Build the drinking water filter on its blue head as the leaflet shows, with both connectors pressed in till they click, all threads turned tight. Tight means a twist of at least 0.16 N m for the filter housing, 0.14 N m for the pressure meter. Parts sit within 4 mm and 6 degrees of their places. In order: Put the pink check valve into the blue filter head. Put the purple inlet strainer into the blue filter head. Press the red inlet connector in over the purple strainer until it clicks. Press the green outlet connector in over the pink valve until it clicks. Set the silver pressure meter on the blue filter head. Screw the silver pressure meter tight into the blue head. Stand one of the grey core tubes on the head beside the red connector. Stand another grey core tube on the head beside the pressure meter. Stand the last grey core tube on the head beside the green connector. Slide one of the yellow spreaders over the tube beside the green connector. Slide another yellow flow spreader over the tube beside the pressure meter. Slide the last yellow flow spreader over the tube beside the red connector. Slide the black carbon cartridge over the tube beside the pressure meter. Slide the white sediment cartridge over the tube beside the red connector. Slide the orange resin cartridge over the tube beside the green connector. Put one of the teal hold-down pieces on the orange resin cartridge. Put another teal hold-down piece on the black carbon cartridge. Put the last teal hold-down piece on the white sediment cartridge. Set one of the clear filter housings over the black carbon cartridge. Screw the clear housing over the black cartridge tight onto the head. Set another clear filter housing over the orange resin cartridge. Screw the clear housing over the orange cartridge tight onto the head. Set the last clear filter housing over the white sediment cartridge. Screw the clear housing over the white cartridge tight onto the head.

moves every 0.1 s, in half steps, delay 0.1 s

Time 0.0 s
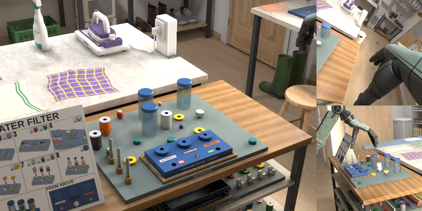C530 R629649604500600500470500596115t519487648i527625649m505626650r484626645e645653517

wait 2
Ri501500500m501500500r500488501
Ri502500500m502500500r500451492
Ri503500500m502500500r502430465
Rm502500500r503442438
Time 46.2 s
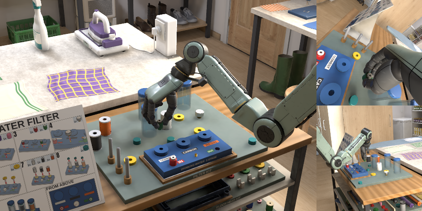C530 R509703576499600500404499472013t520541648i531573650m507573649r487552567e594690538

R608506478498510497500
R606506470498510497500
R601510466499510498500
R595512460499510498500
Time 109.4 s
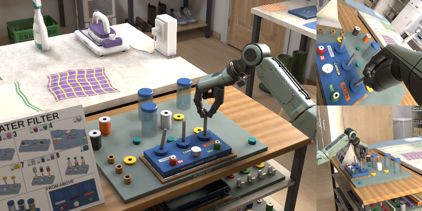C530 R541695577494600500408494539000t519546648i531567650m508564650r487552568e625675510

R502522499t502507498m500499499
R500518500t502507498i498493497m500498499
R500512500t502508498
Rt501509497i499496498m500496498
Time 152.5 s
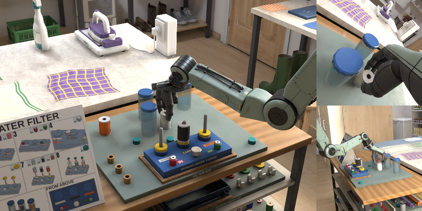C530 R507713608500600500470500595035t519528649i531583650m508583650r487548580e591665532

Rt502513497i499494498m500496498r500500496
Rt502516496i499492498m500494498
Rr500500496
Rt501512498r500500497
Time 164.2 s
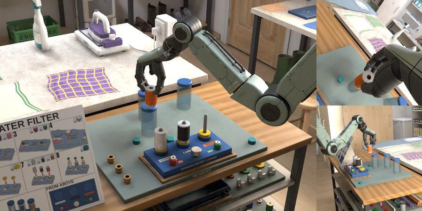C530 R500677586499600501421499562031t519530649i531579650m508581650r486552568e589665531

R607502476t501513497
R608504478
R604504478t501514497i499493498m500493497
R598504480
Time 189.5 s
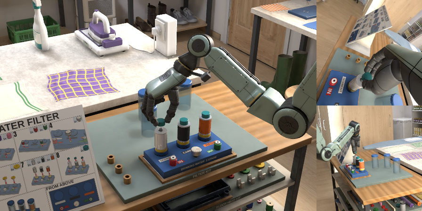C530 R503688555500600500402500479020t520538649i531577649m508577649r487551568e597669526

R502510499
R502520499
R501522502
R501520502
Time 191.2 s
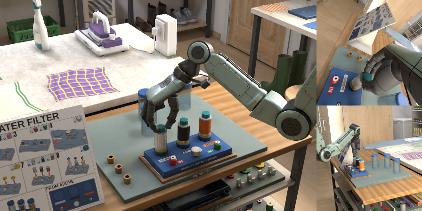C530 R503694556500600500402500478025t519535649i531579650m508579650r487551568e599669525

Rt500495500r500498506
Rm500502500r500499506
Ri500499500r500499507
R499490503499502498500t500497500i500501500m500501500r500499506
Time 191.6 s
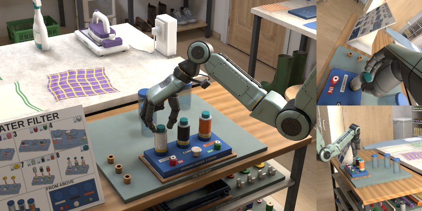C530 R503694556500600500402500478033t519531649i531583650m508582650r487550574e599669525

R498474508t500494500i500505500m500505500r500499505
R491470531500508500500t500491500i500509500m500509500r500499503
R482482563500520500500t500490500i500510500m500510500
R478494586500528500500t500489500i500511500m500511500
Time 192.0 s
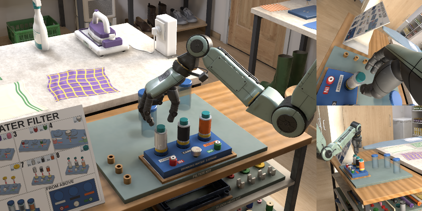C530 R501689563501600499401500486050t519522649i531591650m508591650r487548579e595667529

R476500597501530502500
R473500597501530502500
R475500593503528501500
R479504584503526501500
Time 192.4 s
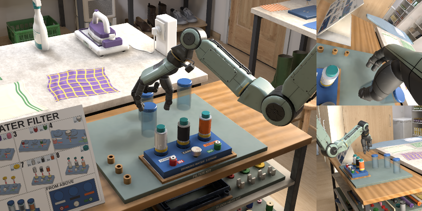C530 R496689584500600499400500509065t519514649i531598650m508598650r487548579e589663537

R480508571503522501500
R486510553503516501500
R492514533503510501500
R498514515
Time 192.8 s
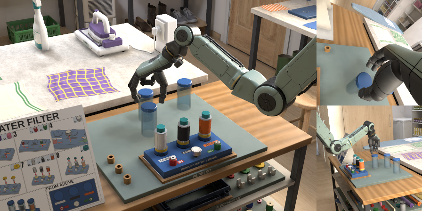C530 R493691595500600499402501520065t519514649i531598650m508598650r487548579e586660541

R499506506501502502500
hold
hold
R499514498
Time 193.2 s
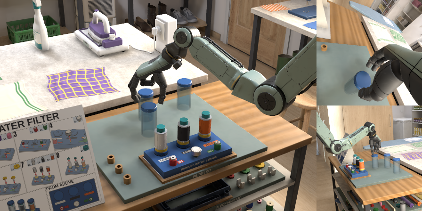C530 R492692597500600500402500522065t519514649i531598650m508598650r487548579e586660542

R499528498t500501500i500498500m500499500
R499530498
R499524498t500503500m500498500
R500516500m500499500
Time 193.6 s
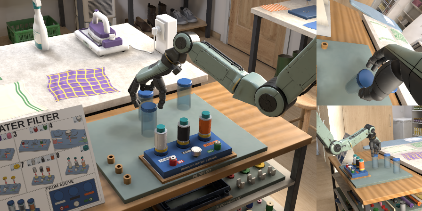C530 R492698597500600500402500522063t519516649i531597650m508597650r487548579e587660541

R500510500t501508499i500497500m500497499r500500499
Rt500501500i500499500m500499500r500500501
Rt501507499i500496499m500496499r500500499
Rt500501500i500498500m500499500r500500501
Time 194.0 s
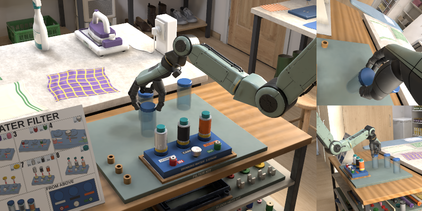C530 R492700597500600500402500522057t520519649i531595650m508595650r487548579e587660541

Rt500504500i500496500m500496500
Rt500502500i500499500m500499500
Rt500510499i500496500m500496500r500501497
Rt501518497i499493499m500493498r500500496
Rt501519497i499492499m500492498
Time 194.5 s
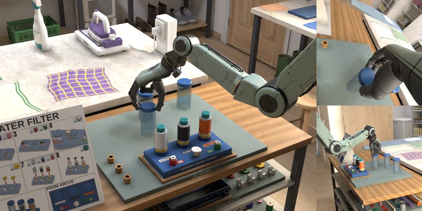C530 R492700597500600500402500522052t520522649i531593650m508593650r487549578e587661541

Rt501519497i499490499m500490498r500500497
Rr500500497
Ri499490499r500500497
Rt502519496r500501497
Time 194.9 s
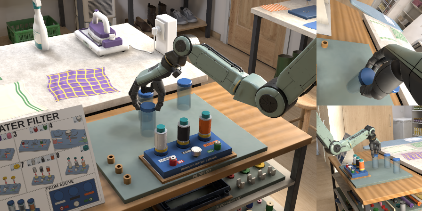C530 R492700597500600500402500522050t519523649i531592650m508593650r487549573e587661541

Rr500501497
R500496500
R502478499r500501497
R502456499
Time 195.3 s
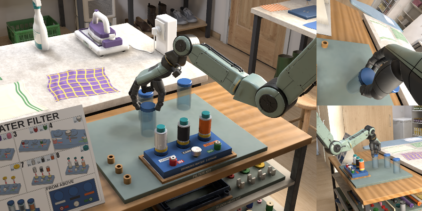C530 R492698596500600500402500522050t520523649i531592650m508593650r487550570e587660541

R503432498
R506414494r500501498
R513404487499502498500
R523406476
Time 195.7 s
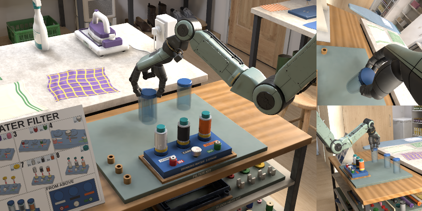C530 R494680595500600500403500523050t520523649i531592650m508593650r487551567e584659543

R533416463500502500500
R546428453500504500500
R558446441499506498500
R565462434499506498500
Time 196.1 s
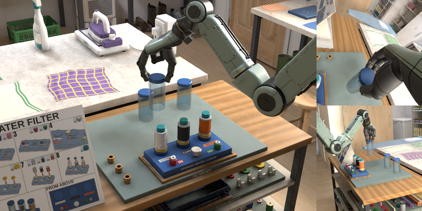C530 R503665585499600501403499526050t520523649i531592650m508593650r487551567e587661539

R567480433498504497500
R563492435498504497500
R554500443499504498500
R544504454499504498500
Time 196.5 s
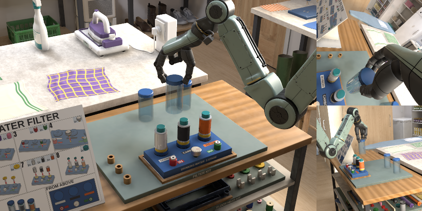C530 R517662571499600501404499529050t520523649i531592650m508593650r487551567e595667531

R531506467
R521508480
R511506491
hold
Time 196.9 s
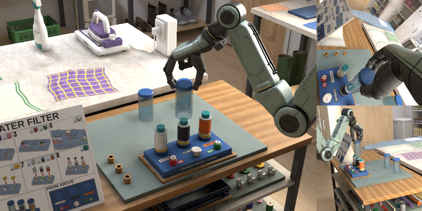C530 R522663566500600501405500530050t520523649i531592650m508593650r487551567e599669527

hold
hold
R502506499498502501500
R503514498
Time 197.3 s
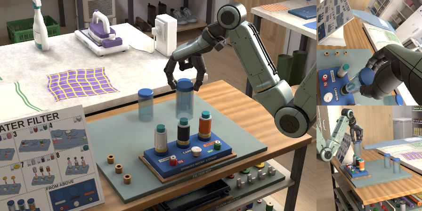C530 R522664566500600500405500531050t520523649i531592650m508593650r487551567e600669527

R503522498499500503500
R502528499
R502532499500498500500
R500534500500496500500
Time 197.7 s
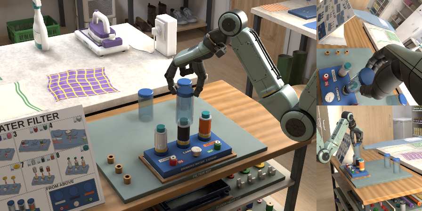C530 R522670566499600499405499530050t520523649i531592650m508593650r487551567e604671524

R500544500500494500500
R500550500500492500500
R500552500500492500500
R500548500501494502500
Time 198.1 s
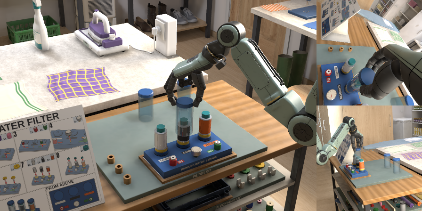C530 R522680566499600499403500525050t520523649i531592650m508593650r487551567e609672521

R502538499501496502500
R503526501500496500500
R501516502
R500512500
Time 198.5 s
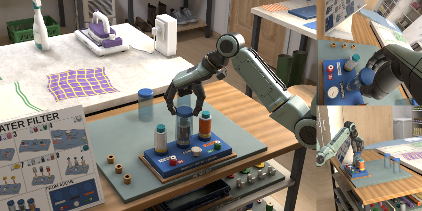C530 R522687566499600499402499522050t520523649i531592650m508593650r487551567e612673519

R500510500
R500508500500506500500
R499504498500528500500
R501500497500552500500
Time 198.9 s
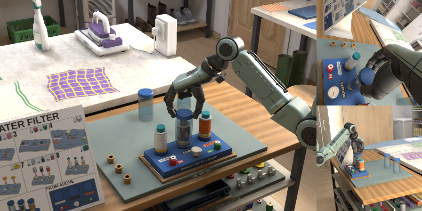C530 R522689566499600499405499531050t520523649i531592650m508593650r487551567e613673517

R498500497500566500500
R498500497502570499500
R498500497502570499500
R498500497500572500500
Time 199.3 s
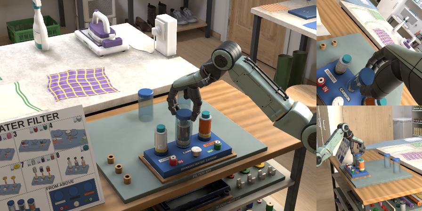C530 R522689566499600500433499574050t519523649i531592650m508593650r487551567e614674513

R497500499500574500500
R496500498500576500500t503518497
R496500498499580498500
R496500498499576498500
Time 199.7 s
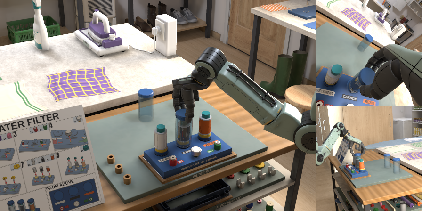C530 R522689566498600501485499599050t519523649i531592650m508593650r487551567e604672514

R496500498501546497500
hold
hold
R500498500500500500500
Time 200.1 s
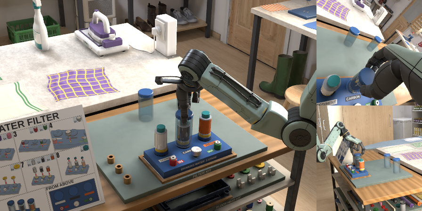C530 R522689566499600501505499600050t519523649i531592650m508593650r487551567e599671514

hold
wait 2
R500500500
hold
hold
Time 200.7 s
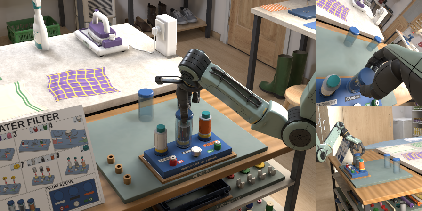C530 R522689566499600501505499600050t520523649i531592650m508593650r487551567e599671514

hold
Rt503517497m500491498
Rt501507499i500496499m500496499
Rt500499500i500501500m500501500
hold
Ri500501500m500501500
Rt500499500i500501500m500501500
Rt500498500i500502500m500502500
Rt500497500i500502500m500503500
Rt500498500i500501500m500501500r500499501
R500486500t500495500i500503500m500503500r500498506
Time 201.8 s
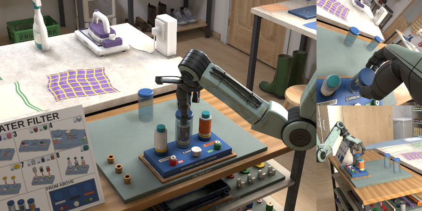C530 R522689566499600502505499600058t519519649i531596650m508597650r487551567e599671514

R499466498498500501500t500496500i500502500m500501500r500497508
R506464510500500500500i500501500r500498508
R521476530503500498500m500499500r500500506
R530496538503500498500r500500504
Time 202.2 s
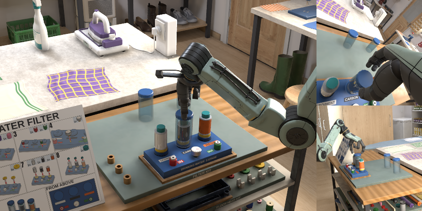C530 R523683567499600502505498600064t519515649i531597650m508598650r487548576e597670516

R531510539504500500500r500500503
R514512522504500500500
R491510496
R474508488502496499500
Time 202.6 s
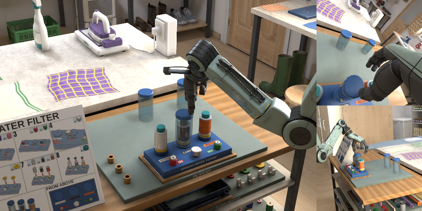C530 R527684574500600504505496600063t518515649i531597650m508597650r487548580e600671516

R463508493502492499500
R463508504502490499500t503499500
R465508515500488500500
R471508522501488502500t504501501
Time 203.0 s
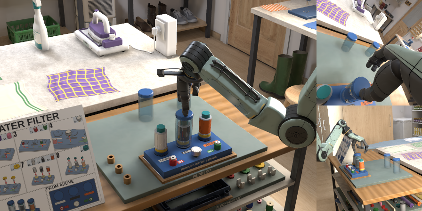C530 R520684573500600504499496600065t517514648i531597650m508597650r487548580e596669517

R480506529503488501500t505502501
R490508530503488501500t504504501
R498508532503488501500t504505500
R508508528503486501500t502506500
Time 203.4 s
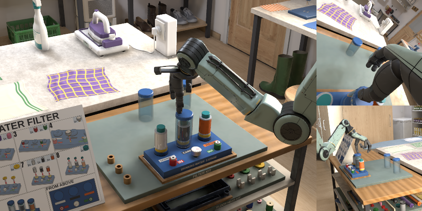C530 R516684579499600504489496599067t521511649i531597650m508597650r487548580e595669520

R516508523503486501500t501506500
R525508513502488499500t499506500
R526508505503488498500t497505500
R527508495504486500500t496504500
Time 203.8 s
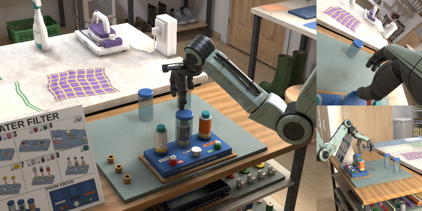C530 R520685583499600503480496598062t524516649i531597650m508597650r487548580e600670520

R526508484503486501500t495502500
R518508475502486499500t494499500
R510508470502486499500t494496500
R499508468502486499500t495494500
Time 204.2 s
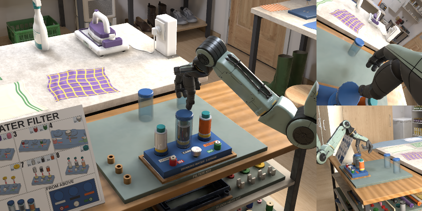C530 R524685579498600504470495595057t520522649i531597650m508597650r487548580e606672517

R488508465502486499500t497493500
R478508469499486498500t499492500
R470508474500486500500t502492500
R464508484500486500500t503493500
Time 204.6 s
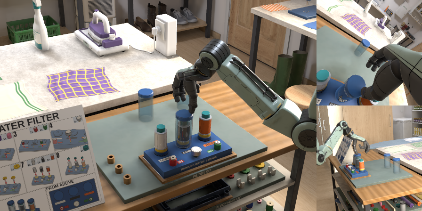C530 R522685574498600504461496592060t515518648i531597650m508597650r487548580e607673516

R464508494500486500500t505495501
R464506503501488502500t506497501
R466506514501488502500t507499501
R473508521501486502500t506502501
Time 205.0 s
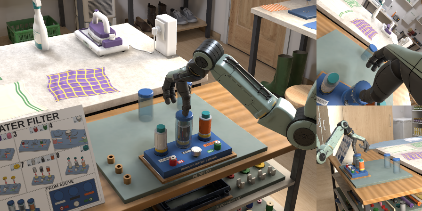C530 R514685573498600503451496587069t516510648i531597650m508597650r487548580e602671518

R481508526503486501500t505504500
R493508528503488501500t503506500
R503508528501488502500t501508500
R512506523501488502500t499508500
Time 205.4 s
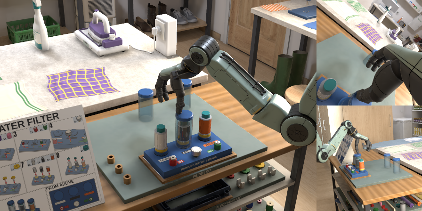C530 R511685578498600503442496582068t524510649i531597650m508597650r487548580e601671521

R520506518503486501500t497507500
R527508509503486501500t496506500
R529508501503486501500t495504500
R527508490503486501500t494502500
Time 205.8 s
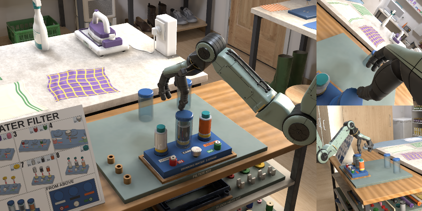C530 R515685581497600503435496576060t524518649i531597650m508597650r487548580e605672520

R522508479500486500500t493500500
R515508472500486500500t494497500
R508508467502486499500t495494500
R498508463502486499500t497492500
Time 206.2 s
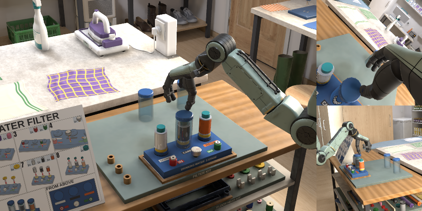C530 R519685576496600503427495568056t517522648i531597650m508597650r487548580e610673518

R487508463500488500500t500491501
R478508469500488500500t502492501
R471508476500486500500t504493501
R467508485498486501500t506495501
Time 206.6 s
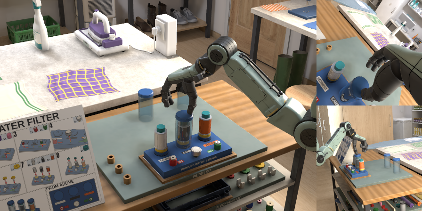C530 R516685570496600503421495561064t513515648i531597650m508597650r487548580e609673517

R464508494498486501500t507498500
R465508505501486502500t507500500
R470508512501488502500t507504500
R478508518501488502500t505506500
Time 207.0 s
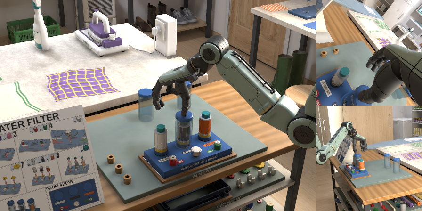C530 R510686569497600502415496553071t518508648i531597650m508597650r487548580e605672519

R487508525501486502500t503508500
R496506528499486503500t501509500
R507506526499488503500t498509500
R516506523502488503500t496508500
